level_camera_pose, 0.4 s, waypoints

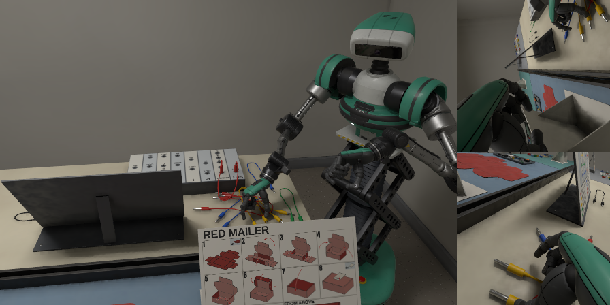R 97 896 1165, 2 90 -44, -95 -13 -30, 48, tips 16 3 123, 15 89 124, 6 43 75, -10 40 67, -21 39 60. L 327 649 979, -41 59 -70, 86 0 -51, 18, tips 17 -24 107, 17 -70 108, 6 -44 74, -10 -40 66, -21 -39 59. Base. Camera 924, 0 48 88, 100 0 0
R524724541502590456405487470048t500500500i500500500m500500500r500500500l500500500 L582662495459559430586500449018t500500500i500500500m500500500r500500500l500500500 B500500500

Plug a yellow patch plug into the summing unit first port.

R520724540501590456405487471046t496503500 L582662495458559431586500448018m500500499r500499499
